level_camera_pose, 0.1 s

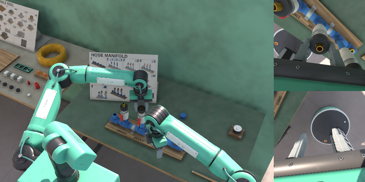R 31 1107 741, -1 100 0, 32 0 -95, 57. L -32 1212 1060, -1 100 0, 100 1 0, 41. Base. Camera 1443, -3 71 70, 100 5 0
R508777435499600500532500405057 L492803515499600500600501500041 B500500500

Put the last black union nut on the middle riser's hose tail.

L492807515499600500600501500031
